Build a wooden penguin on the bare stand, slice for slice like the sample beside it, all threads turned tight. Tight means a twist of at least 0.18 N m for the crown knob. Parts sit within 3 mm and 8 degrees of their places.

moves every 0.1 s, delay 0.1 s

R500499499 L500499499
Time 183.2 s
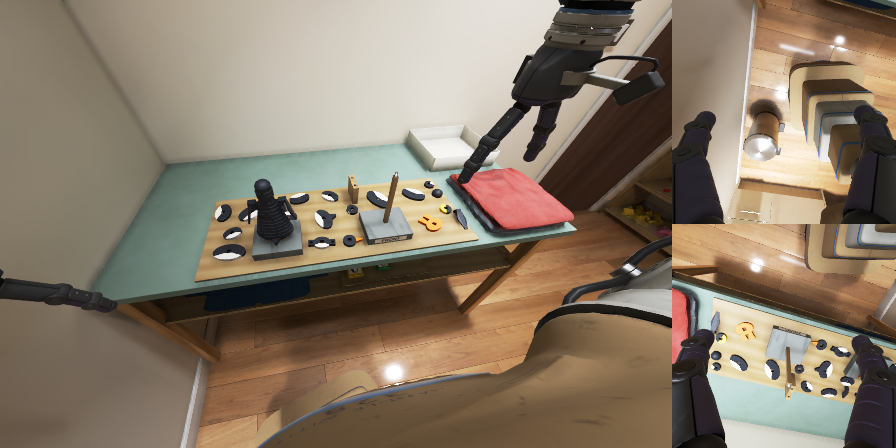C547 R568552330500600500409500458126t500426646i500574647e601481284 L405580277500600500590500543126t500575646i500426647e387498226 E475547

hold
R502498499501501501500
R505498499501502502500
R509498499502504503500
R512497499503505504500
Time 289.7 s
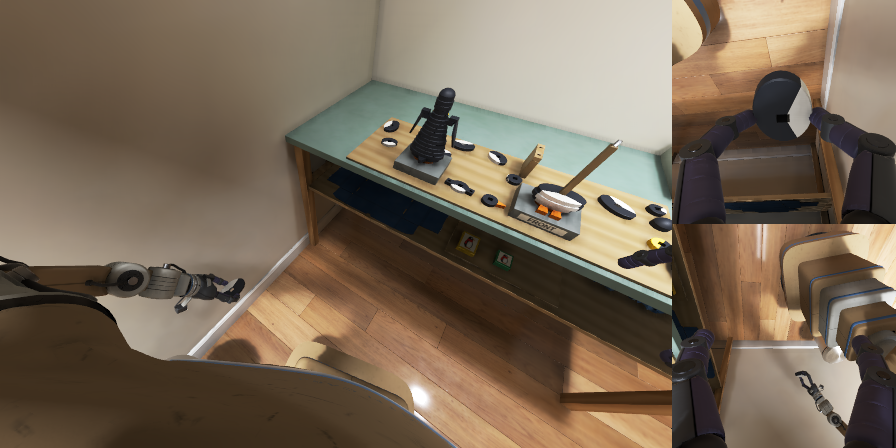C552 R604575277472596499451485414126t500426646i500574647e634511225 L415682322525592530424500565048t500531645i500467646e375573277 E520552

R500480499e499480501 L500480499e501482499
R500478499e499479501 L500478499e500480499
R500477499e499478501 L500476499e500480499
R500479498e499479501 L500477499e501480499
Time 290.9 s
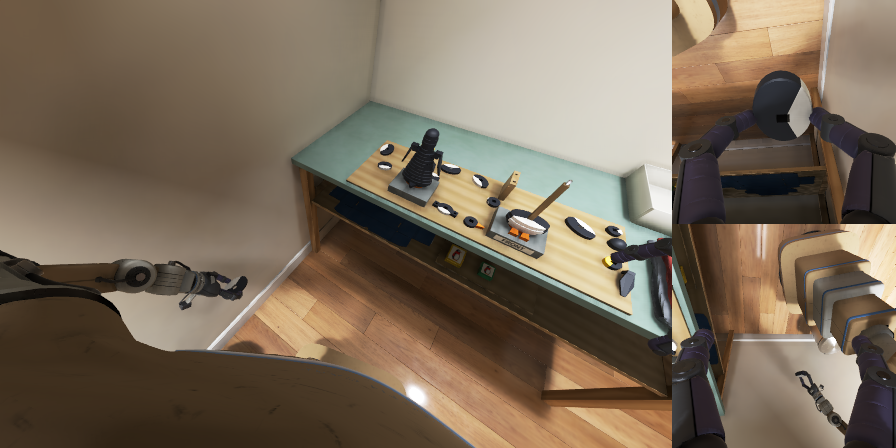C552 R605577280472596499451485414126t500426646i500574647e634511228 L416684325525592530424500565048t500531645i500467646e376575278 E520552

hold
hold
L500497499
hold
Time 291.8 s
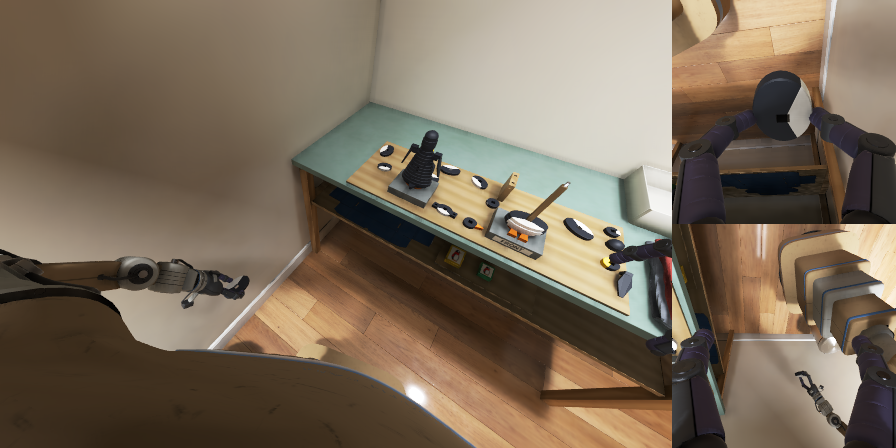C552 R605577280472596499451485414126t500426646i500574647e634510228 L419683325525592529424501565048t500531645i500467646e376574279 E520552

L537473512500522500500
L538472513500531500500
L539471513500537500500
R500498498 L537473512499539500500
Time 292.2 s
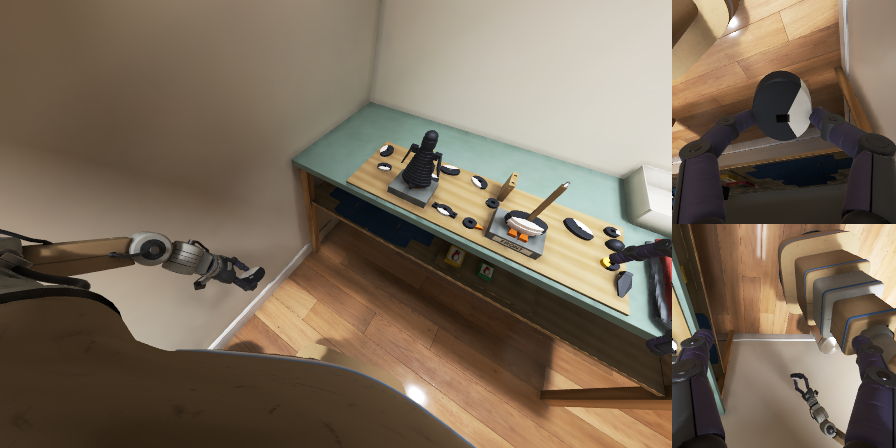C552 R605577280472596499451485414126t500426646i500574647e634510228 L434672330533592521446500584048t500531645i500467646e379574285 E520552

R500498498 L537474512499541500500
L536474512499542500500
L533474510499542500500
L532472508500543500500e544493545
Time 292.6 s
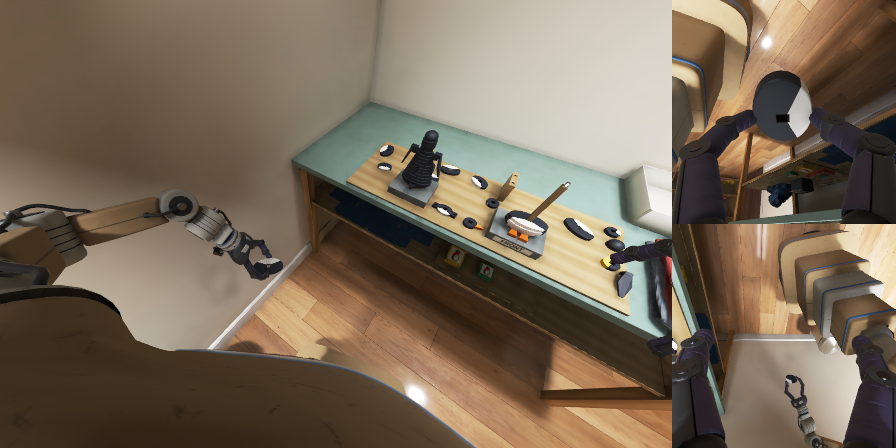C552 R605577280472596499451485414126t500426646i500574647e634510227 L450662335539592499502500600048t500531645i500467646e389576299 E520552

L530470505500543500500e545480546
L528468502499543500500e547470544
L524467500499542500500e548464539
L521465498500542500500e548460533
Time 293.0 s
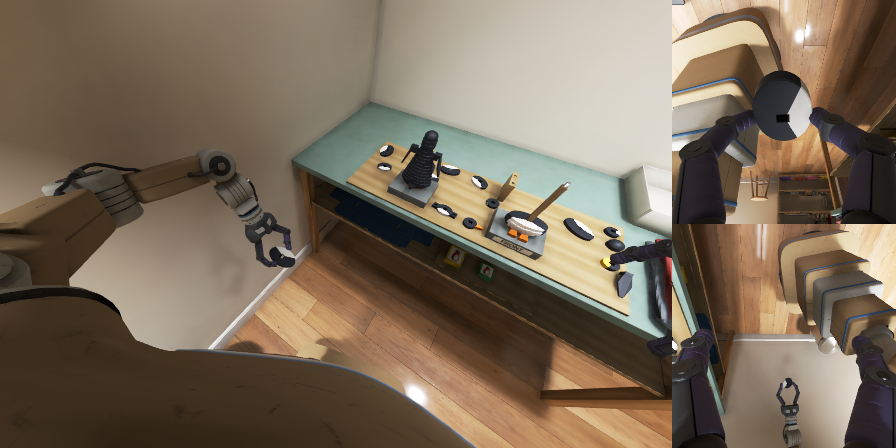C552 R605577280472596499451485414126t500426646i500574647e634510227 L462650337531592476561500580048t500531645i500467646e406569317 E520552

L517463495500542501500e548457526
L513463491500542501500e547454521
L511463489500542500500e545451515
L509463487500542500500e543451508
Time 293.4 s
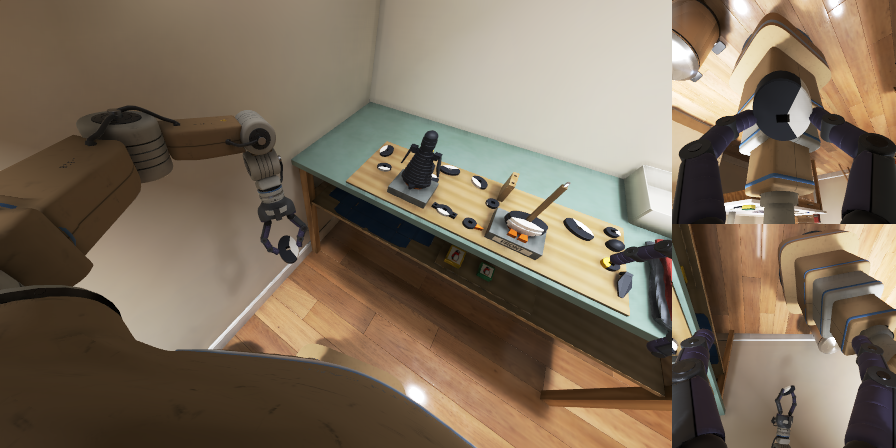C552 R605577279472596499451485414126t500426646i500574647e634510227 L469636335511592463596500529048t500531645i500467646e424551328 E520552

L508462486500543501500e545449501
L507462485500542501500e545448494
L506461485499542501500e541447488
L506460484499541500500
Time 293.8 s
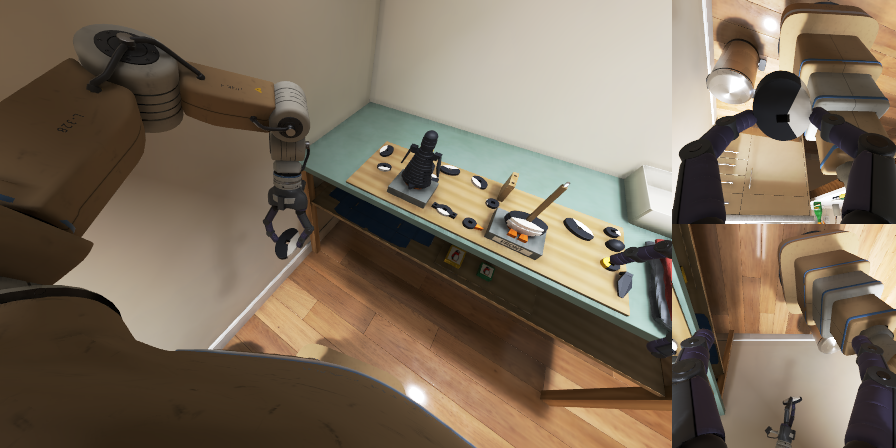C552 R605577279472596499451485414126t500426646i500574647e634510227 L472620330487592464595500467048t500531645i500467646e441529329 E520552

L507459483499541500500e532457480
L507458483499541500500e529456475
L506458483500538501500
L507457482500537500500
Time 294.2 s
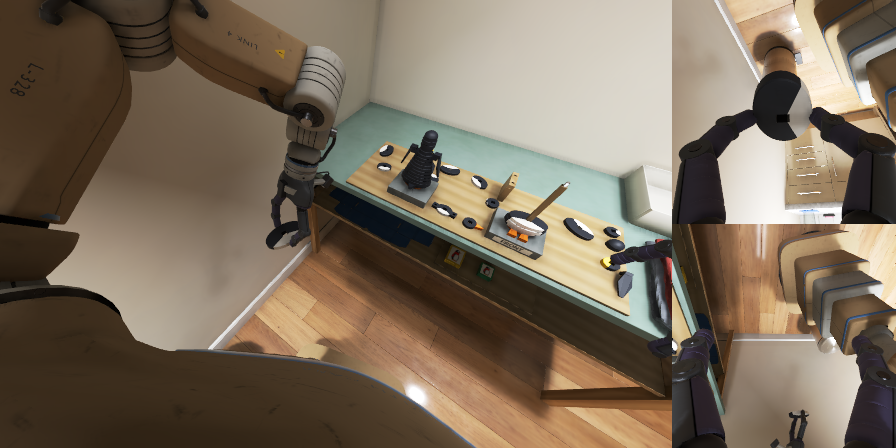C552 R605577279472596499451485414126t500426646i500574647e634510227 L475603324468592478559501419048t500531645i500467646e453509321 E520552

L505461484499531500500e514462468
L504466487499525501500e511467469
L503474490499518501500e507478477
L502481492499512500500
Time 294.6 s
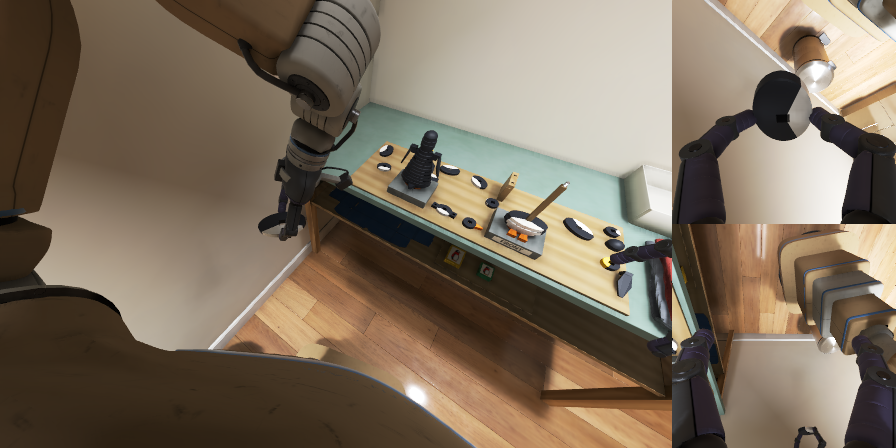C552 R605577280472596499451485414126t500426646i500574647e634510227 L478587319461592495516501401048t500531645i500467646e458493309 E520552

L500489495499506500500
L499495498500502500500
hold
hold
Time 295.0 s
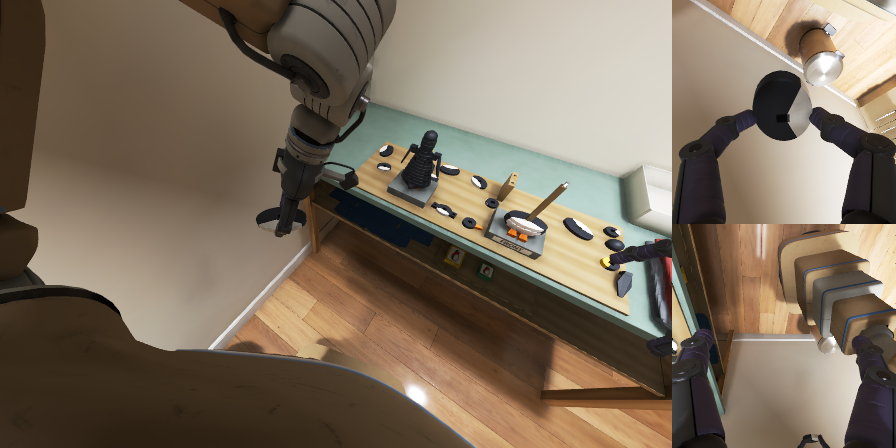C552 R605578280472596499451485414126t500426646i500574647e634510227 L479582317461592499504500400048t500531645i500467646e458489304 E520552

hold
hold
L498499499
L497500499
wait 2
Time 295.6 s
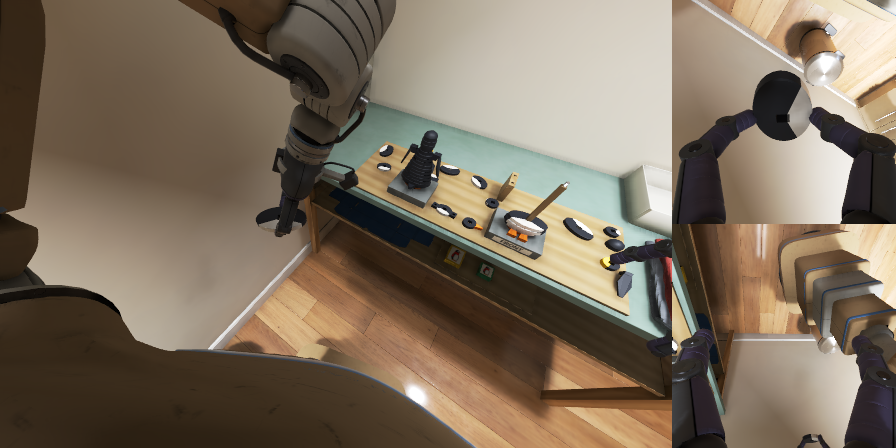C552 R605578280472596499451485414126t500426646i500574647e634510227 L478582317461592499504501400048t500531645i500467646e458489304 E520552

hold
B502499499
B505497495
B510494490
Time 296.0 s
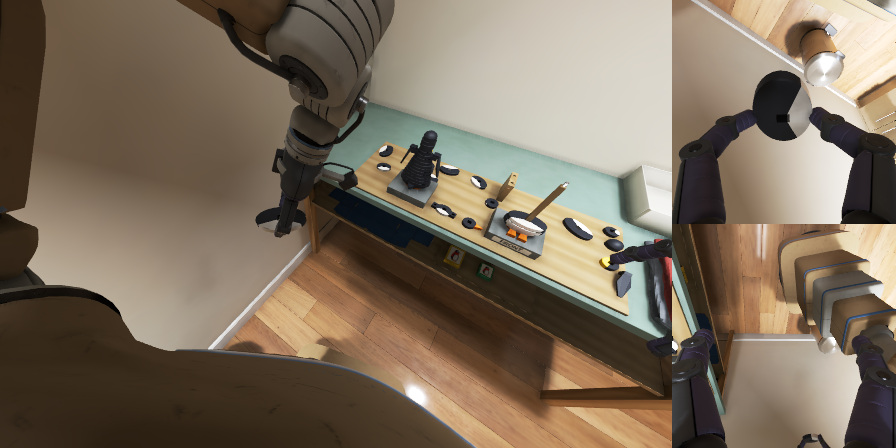C552 R605577280472596499451485414126t500426646i500574647e634510227 L478582317461592499504501400048t500531645i500467646e458489305 E520552

B515491485
B519488481
L500499499 B523485477
B528483472
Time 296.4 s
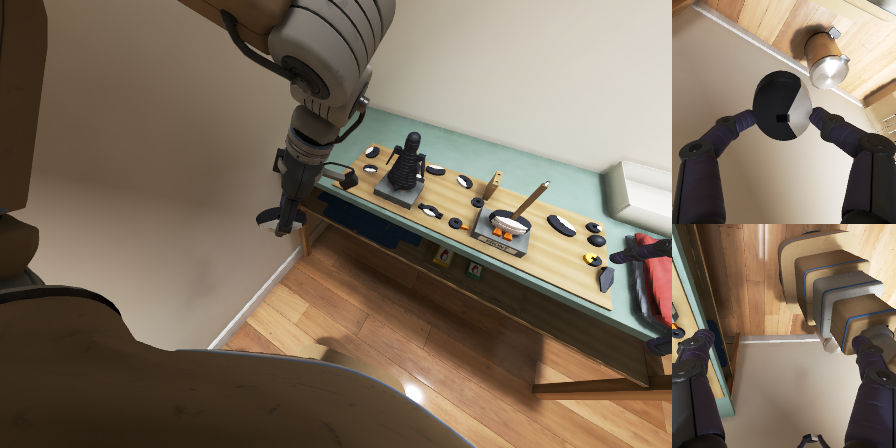C552 R605578280472596499451485414126t500426646i500574647e633510228 L478582317461592499504500400048t500531645i500467646e457489303 E520552

B532481469
B535478466
B538475462
B541474459
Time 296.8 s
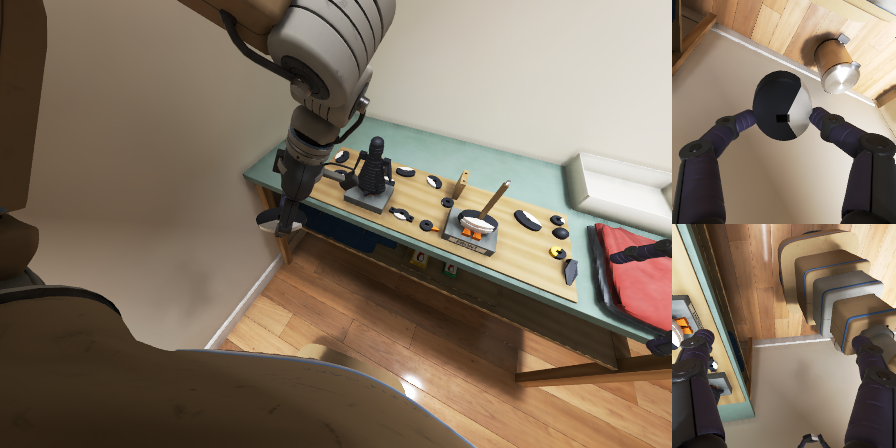C552 R605577280472596499451485414126t500426646i500574647e632510228 L479582317461592499504501400048t500531645i500467646e456489302 E520552

B542473458
B543472457
B546470454
B547470453
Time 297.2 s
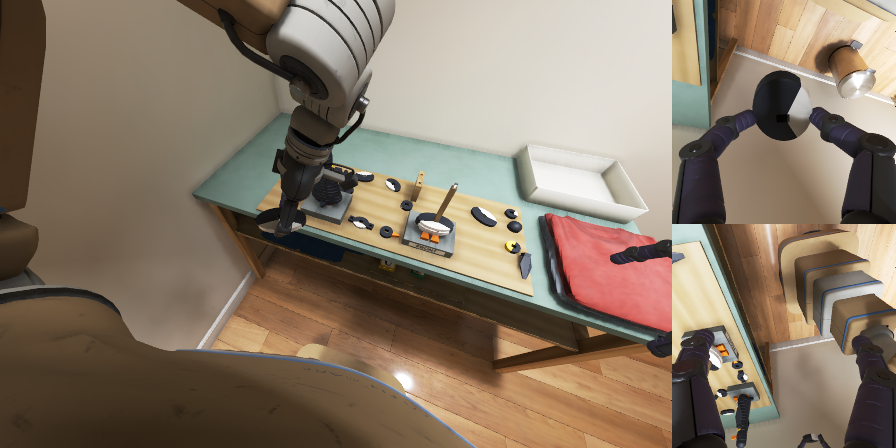C552 R605577280472596499451485414126t500426646i500574647e632510228 L478582317461592499504501400048t500531645i500467646e455489302 E520552

B545471455
B545471455
B545471455
B543472457
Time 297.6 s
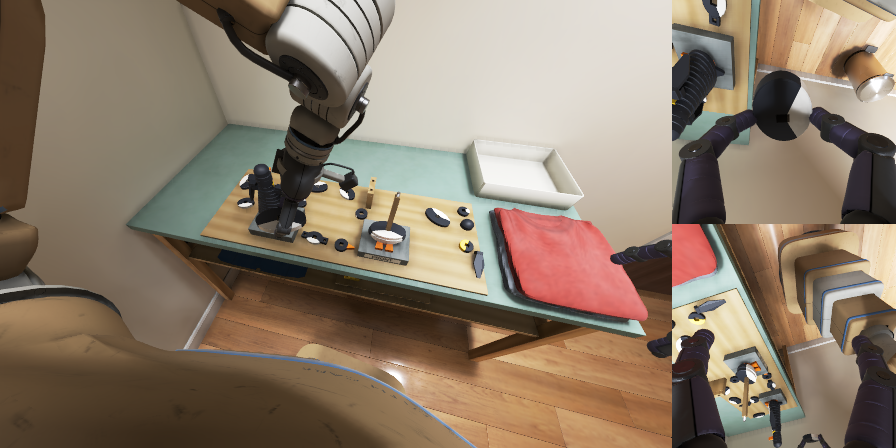C552 R605577279472596499451485414126t500426646i500574647e632510227 L478582316461592499504501400048t500531645i500467646e455489302 E520552

B541473459
B539475461
B537477463
B532479468
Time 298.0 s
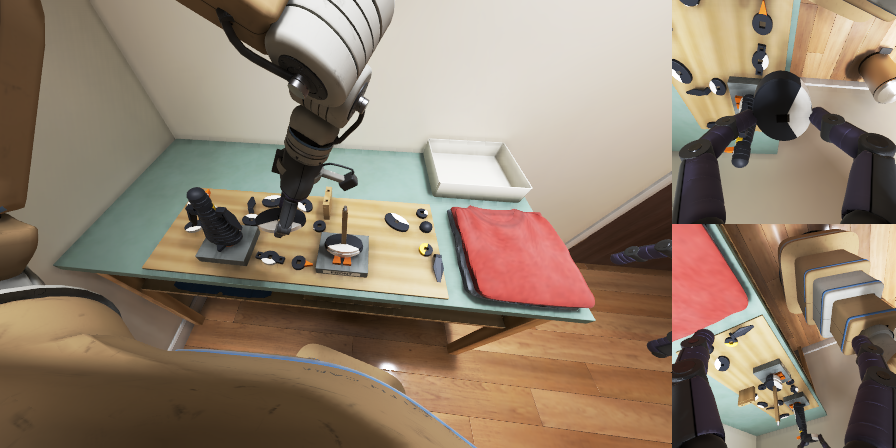C552 R604578279472596499451485414126t500426646i500574647e632510227 L478582316461592499504501400048t500531645i500467646e455489302 E520552

B529481471
B526484474
B522487478
B517490484
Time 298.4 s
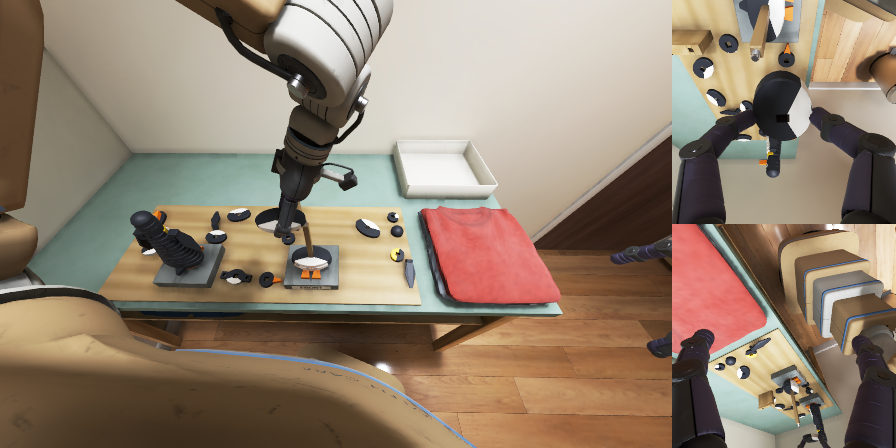C552 R604578279472596499451485414126t500426646i500574647e632510227 L478582316461592499504501400048t500531645i500467646e456489303 E520552

B512492488
B508495492
hold
hold
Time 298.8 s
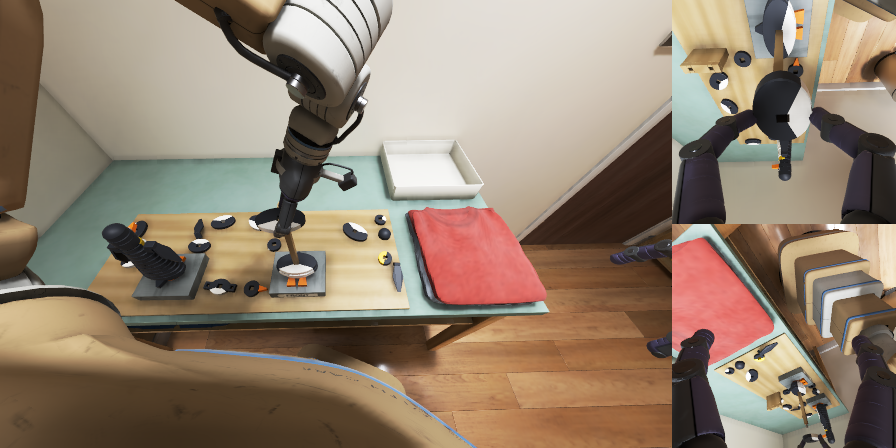C552 R604577279472596499451485414126t500426646i500574647e633510227 L478582316461592499504501400048t500531645i500467646e457489304 E520552

hold
hold
hold
L500506501
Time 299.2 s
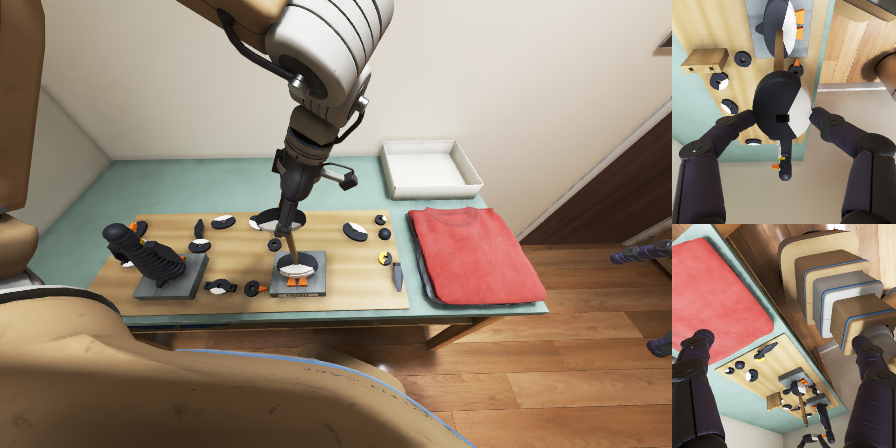C552 R605577280472596499451485414126t500426646i500574647e634510227 L478582317461592499504501400048t500531645i500467646e458489305 E520552

L500512501
L500513501
L500509501501501499500
L499505500
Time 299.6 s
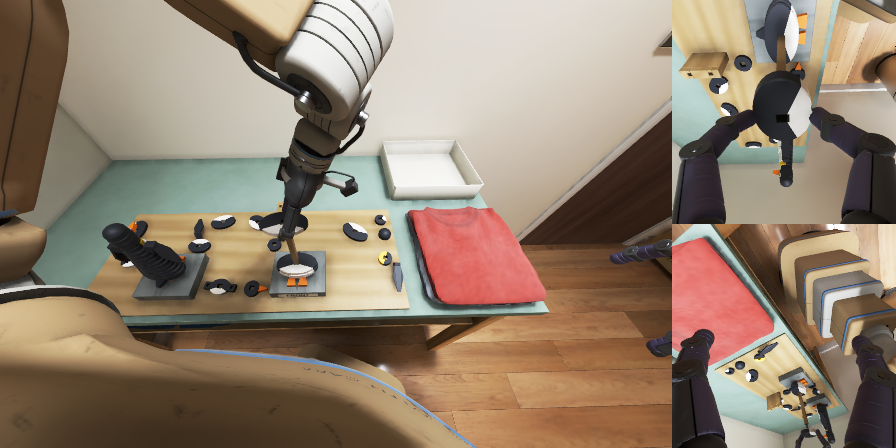C552 R605578280472596499451485414126t500426646i500574647e634510227 L479587318461592499504501400048t500531645i500467646e460492306 E520552

hold
hold
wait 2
L499500499
L500502499
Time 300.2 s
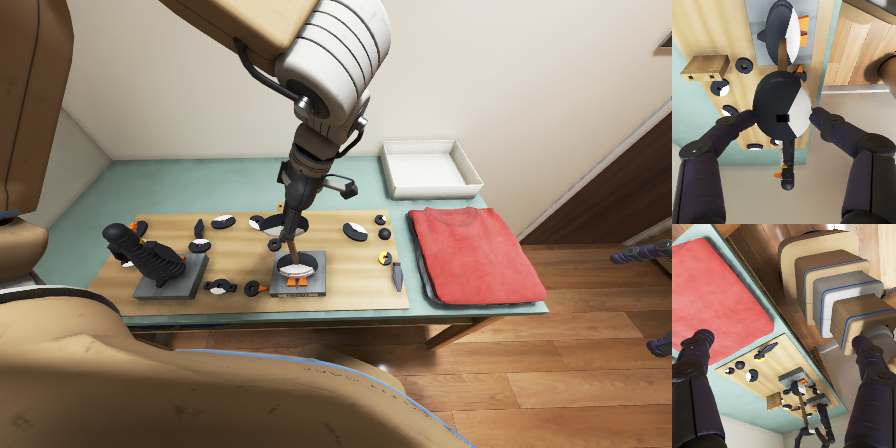C552 R605577280472596499451485414126t500426646i500574647e634510227 L479588318461592500503501400048t500531645i500467646e460492307 E520552

L500505499
L499507500
L498509500
L498510499
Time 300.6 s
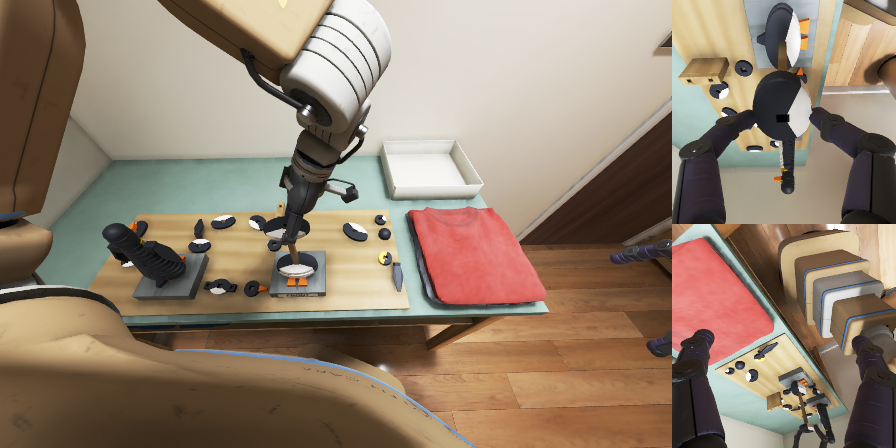C552 R605578280472596499451485414126t500426646i500574647e634510227 L479591318461592500503501400048t500531645i500467646e461494308 E520552

L498512499
L499516499
L499525499
L499534499
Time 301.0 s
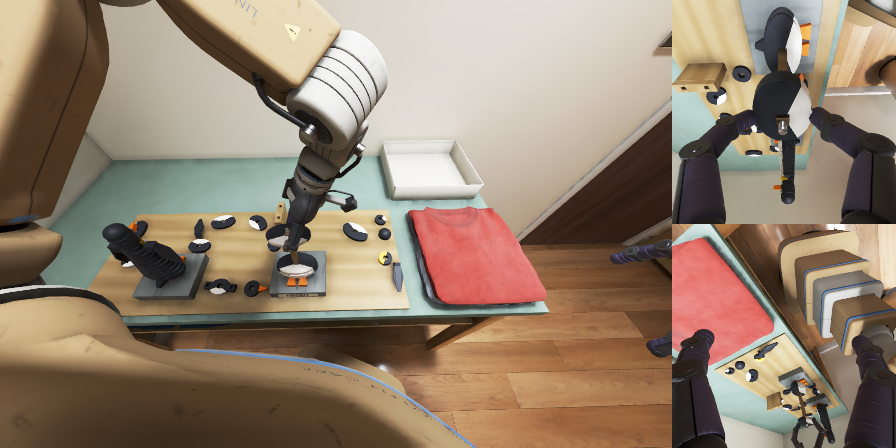C552 R605577280472596499451485414126t500426646i500574647e634510227 L479597318461592500503501400048t500531645i500467646e462497311 E520552

L499539499
L498540499
L499536499
L499529499
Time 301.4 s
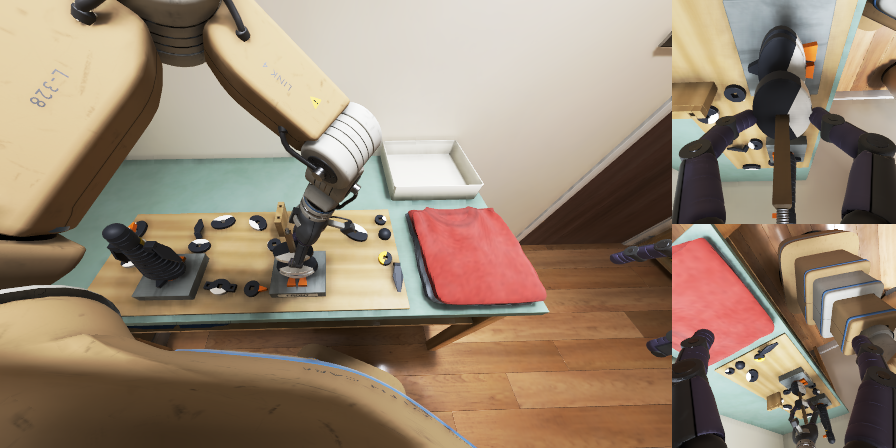C552 R605578280472596499451485414126t500426646i500574647e634510227 L479612318461592499504501400048t500531645i500467646e467509316 E520552

L499521499
L499513499
L498508499
L498505500
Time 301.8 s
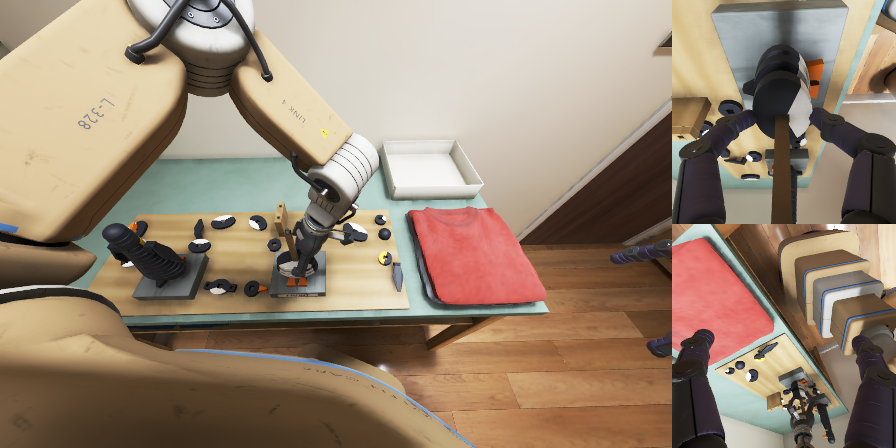C552 R605577280472596499451485414126t500426646i500574647e634510227 L479623318461592500503501400048t500531645i500467646e470517318 E520552

L499502500
L499500499
hold
hold
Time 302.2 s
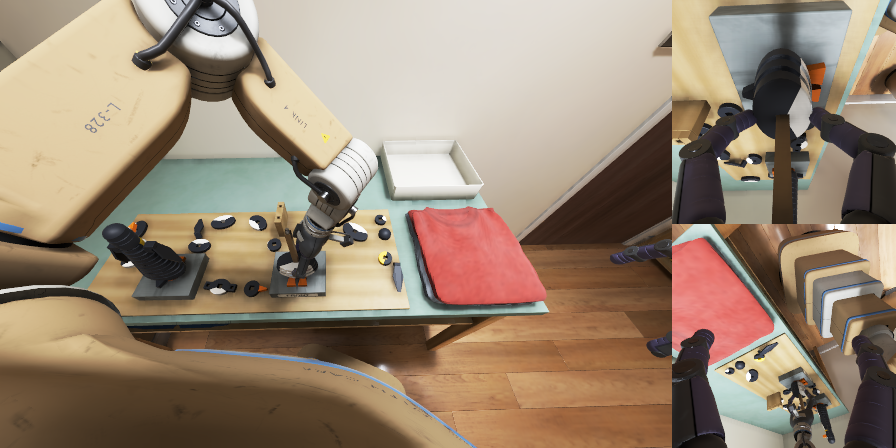C552 R604577280472596499451485414126t500426646i500574647e634510227 L479624318461592500503501400048t500531645i500467646e470518319 E520552

Lt500477493i500534488
Lt500492499i500513498
Lt500501500i500499500
Lt500503500i500497500
Lt500505500i500495500
Lt500510500i500491500
Li500493500
Lt500505500i500496500
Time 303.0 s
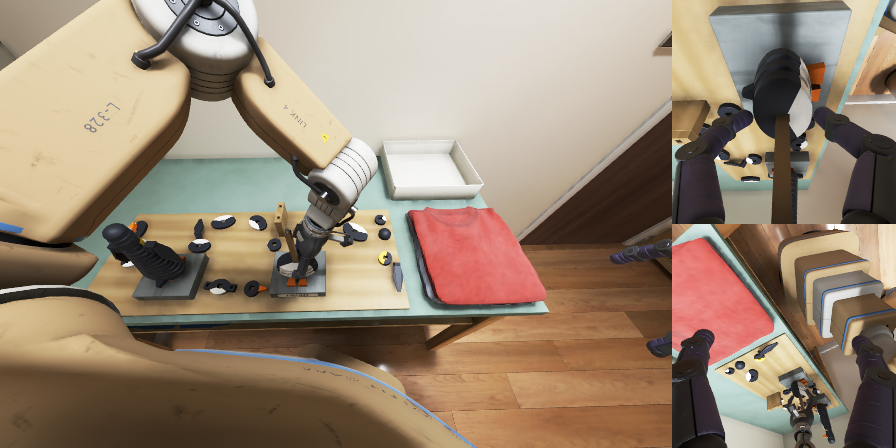C552 R604577280472596499451485414126t500426646i500574647e634510227 L479624318461592500503501400060t500538646i500461646e470518319 E520552

hold
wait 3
L499498499
hold
L500498499
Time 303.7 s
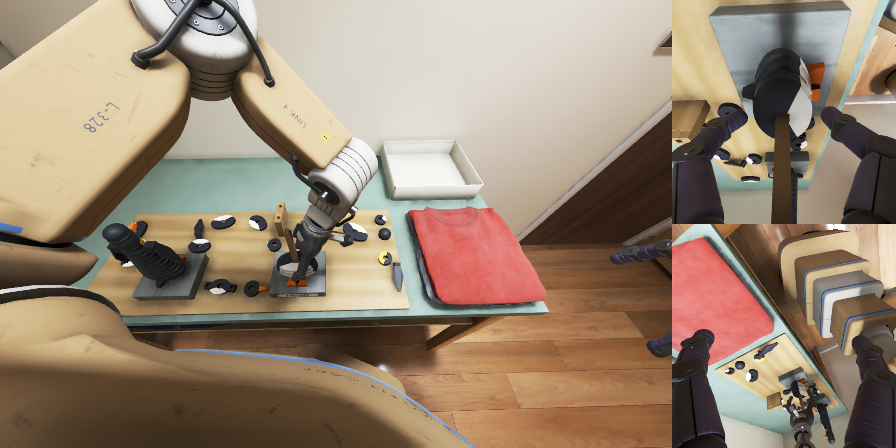C552 R604577280472596499451485414126t500426646i500574647e634510227 L479624318461592500503501400069t500543646i500457646e470518319 E520552

L506495499
L515490500500498500500
L523483503500490500500
L528477505500480500500
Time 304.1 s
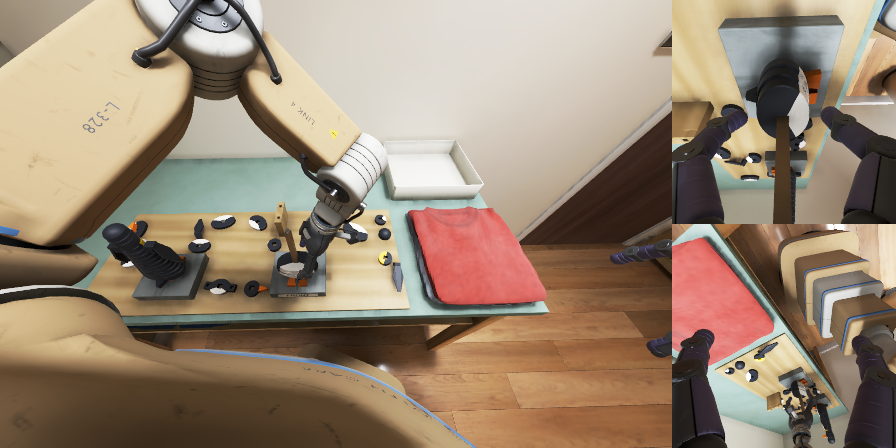C552 R605577280472596499451485414126t500426646i500574647e634510227 L484621318461592499506501400069t500543646i500457646e472517317 E520552

L528474509500470500500
L526473511500464500500
L523475514500460500500
L521480516500459500500
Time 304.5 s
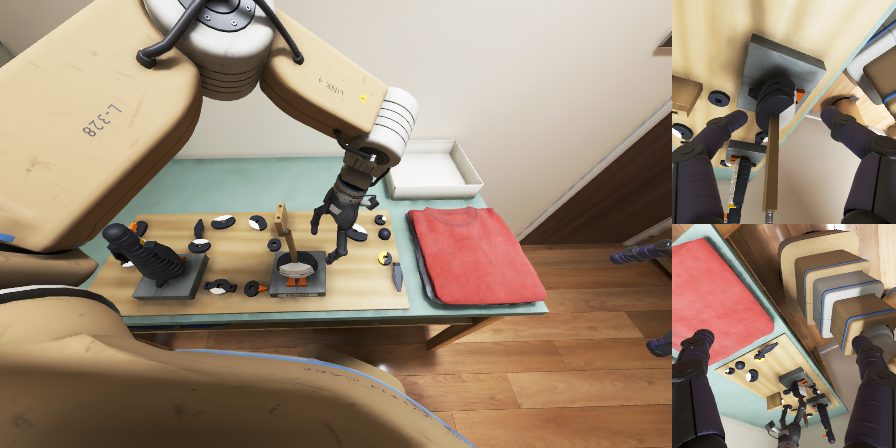C552 R604578280472596499451485414126t500426646i500574647e633510227 L496610322466592482550501413069t500543646i500457646e475516315 E520552

L520489519500459500500
L519497523500459500500e512521499
L515506524500459500500e505523504
L512513524500458500500
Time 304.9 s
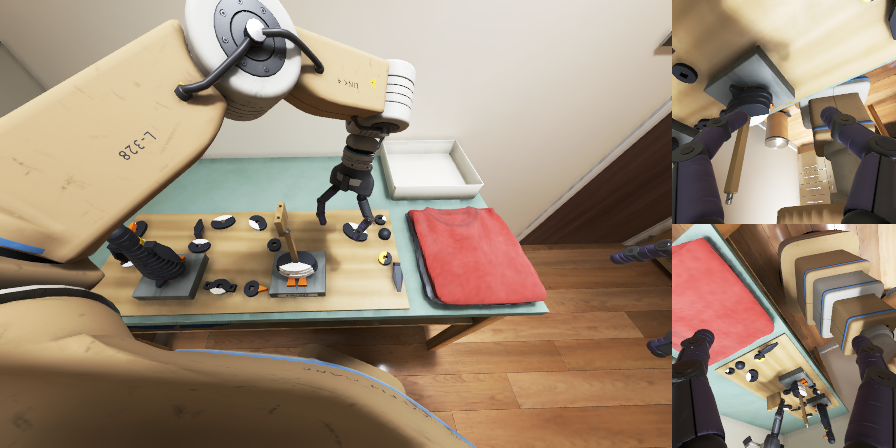C552 R604577280472596499451485414126t500426646i500574647e633510227 L506606331482592465591501457069t500543646i500457646e479522314 E520552

L509518524501458499500e491530512
L508520523501459499500e488528513
L507522522500459499500e487529511
L507525522501459499500e486529510
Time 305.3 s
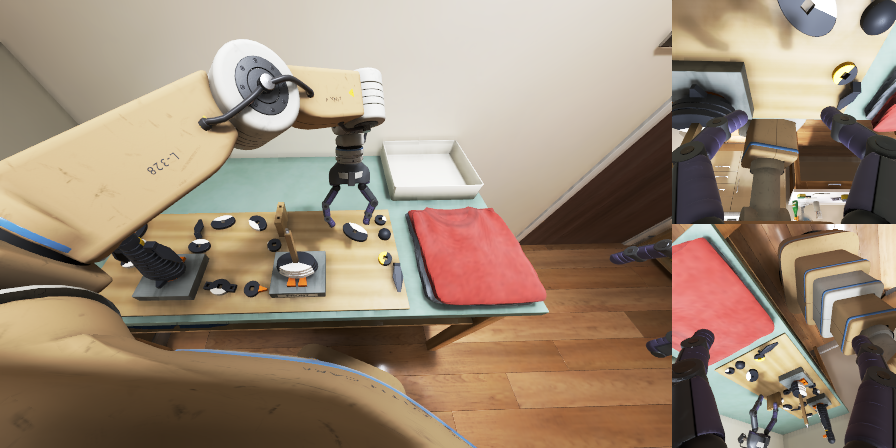C552 R604578279472596499451485414126t500426646i500574647e634510227 L511615341506592461598501517069t500543646i500457646e477533318 E520552

L507527522501461500500e489528507
L507527521501463500500e495529502
L505526517501469500500e500528498
L503524512501477500500
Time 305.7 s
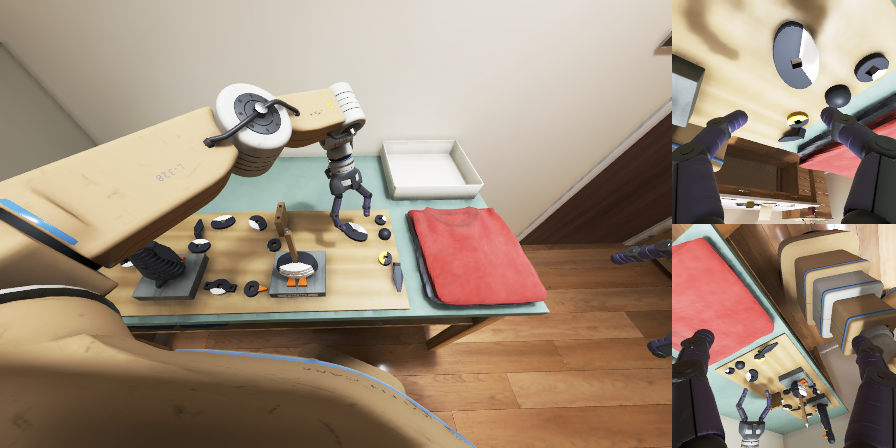C552 R604577279472596499451485414126t500426646i500574647e634510227 L515626351526592470574501567069t500543646i500457646e473545321 E520552

L502519507501486499500
L500514502501494499500
L499508499
hold
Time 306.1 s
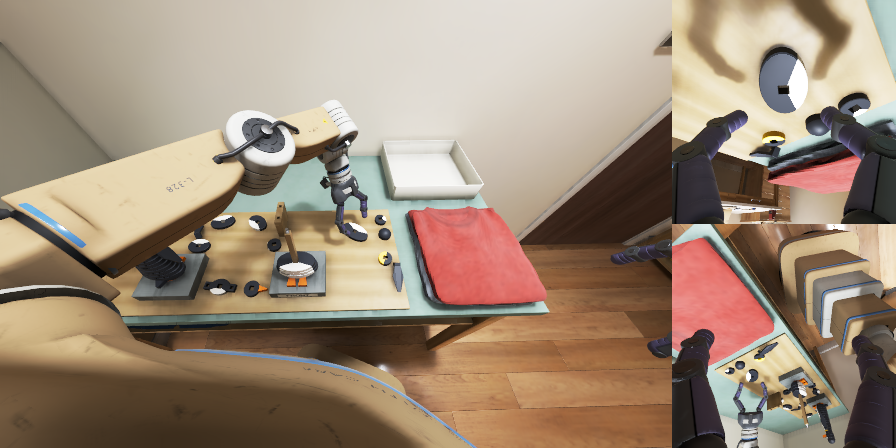C552 R604577279472596499451485414126t500426646i500574647e634510227 L517634354531592475562501579069t500543646i500457646e473552320 E520552

hold
L498498498
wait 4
L497498497
hold
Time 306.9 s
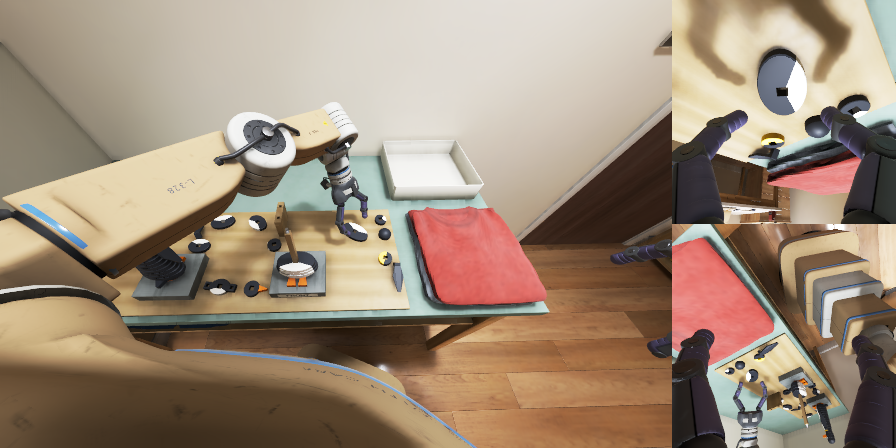C552 R604577279472596499451485414126t500426646i500574647e634510227 L517634354531592475562501579069t500543646i500457646e473553320 E520552

L498498497
L498498497
hold
hold
L497506497500499500500
